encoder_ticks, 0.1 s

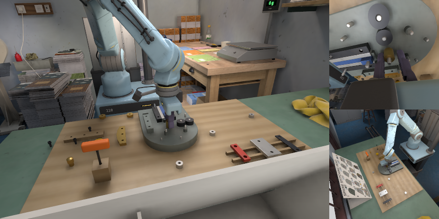R joints 8 41 39 108 -50 51 -52, 521 163 60, 0 0 -100, 100 0 0, 27. Torso joints 505. Camera 1021 46 349, -88 19 -44, 23 97 -4
2140,2514,2494,3279,1480,2630,1460,27,505

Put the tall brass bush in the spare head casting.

2141,2511,2495,3278,1481,2633,1456,35,505
